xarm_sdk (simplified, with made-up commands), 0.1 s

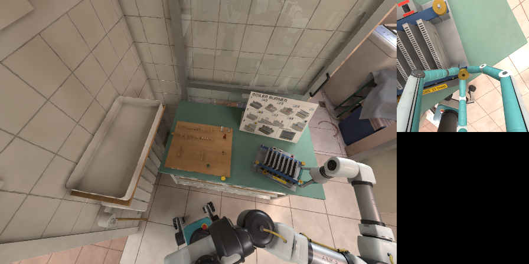R 113 -666 75, 0 0 -100, -99 15 0, 19, tips 0 -14 198, 15 8 199, -14 8 199. Base. Camera 153 -36 992, 47 -18 -86, -36 -93 -1
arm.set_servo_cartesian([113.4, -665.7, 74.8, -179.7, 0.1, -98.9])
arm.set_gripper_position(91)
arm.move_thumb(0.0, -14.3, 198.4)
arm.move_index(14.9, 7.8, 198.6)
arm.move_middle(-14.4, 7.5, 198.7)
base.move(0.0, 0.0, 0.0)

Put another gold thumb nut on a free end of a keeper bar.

arm.set_servo_cartesian([113.7, -665.5, 72.5, -179.7, 0.1, -98.9])
arm.set_gripper_position(19)
arm.move_thumb(-1.0, -0.2, 193.4)
arm.move_index(-1.8, -3.4, 191.6)
arm.move_middle(4.1, -4.9, 190.7)
base.move(0.1, 0.0, 0.0)
